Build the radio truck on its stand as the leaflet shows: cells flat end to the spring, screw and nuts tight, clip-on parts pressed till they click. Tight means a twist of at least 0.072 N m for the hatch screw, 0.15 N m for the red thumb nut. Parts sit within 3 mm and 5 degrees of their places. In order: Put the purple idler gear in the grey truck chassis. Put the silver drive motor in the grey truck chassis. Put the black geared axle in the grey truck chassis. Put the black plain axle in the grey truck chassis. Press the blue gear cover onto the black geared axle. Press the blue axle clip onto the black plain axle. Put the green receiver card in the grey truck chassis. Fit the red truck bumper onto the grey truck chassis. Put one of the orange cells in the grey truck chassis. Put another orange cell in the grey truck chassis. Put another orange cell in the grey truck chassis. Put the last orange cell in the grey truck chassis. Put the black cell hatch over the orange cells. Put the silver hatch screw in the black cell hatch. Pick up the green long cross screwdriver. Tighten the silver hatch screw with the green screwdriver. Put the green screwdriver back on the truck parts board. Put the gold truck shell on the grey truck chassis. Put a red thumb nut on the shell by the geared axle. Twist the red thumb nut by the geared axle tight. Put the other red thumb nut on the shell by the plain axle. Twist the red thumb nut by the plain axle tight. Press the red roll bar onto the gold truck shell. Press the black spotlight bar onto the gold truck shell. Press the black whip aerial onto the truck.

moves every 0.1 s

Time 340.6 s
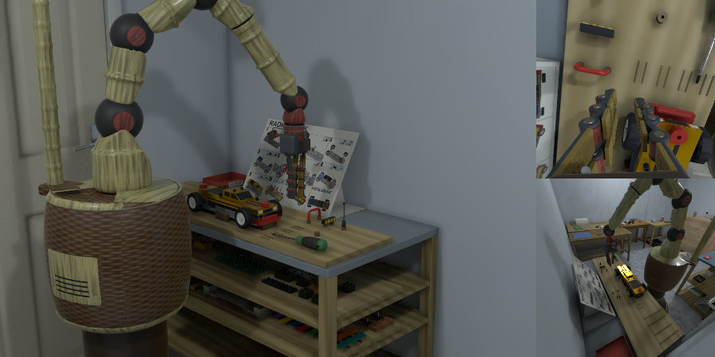C514 R520645778500600500451500413022e456497752

R511501504500465500500
R512500504501466500500
R512501505501466500500
R513501505500466499500
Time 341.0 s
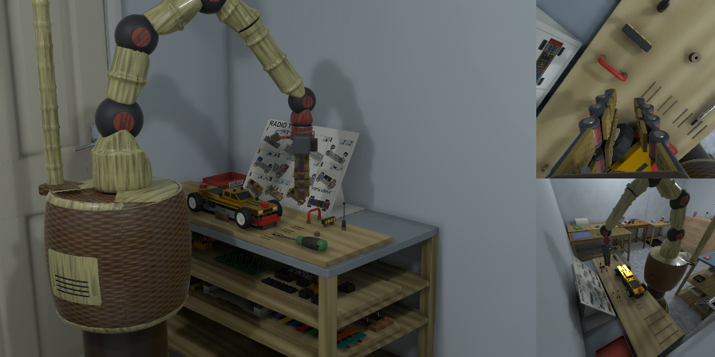C514 R525646780499600500498500400022e459500753

R513501505500466499500
R513500505500466500500
R512501504500467500500
R511503504500468500500
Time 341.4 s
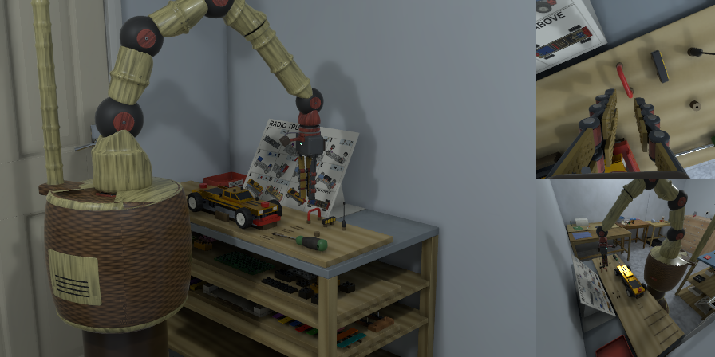C514 R531647782500600500545500411022e463503755

R509504503500474499500
R506504502500481499500
R502502501500490500500
hold
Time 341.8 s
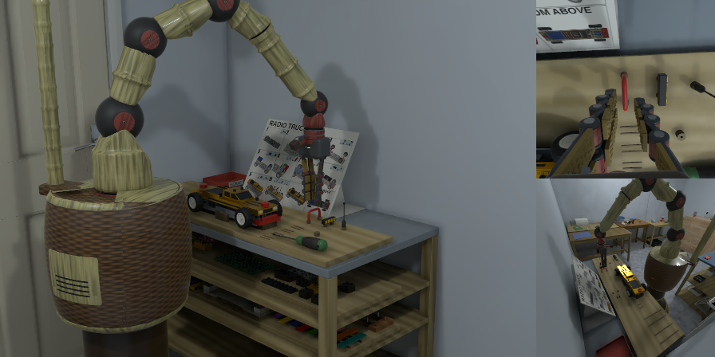C514 R534650784500600499569500427022e466505756

hold
hold
hold
R499505500
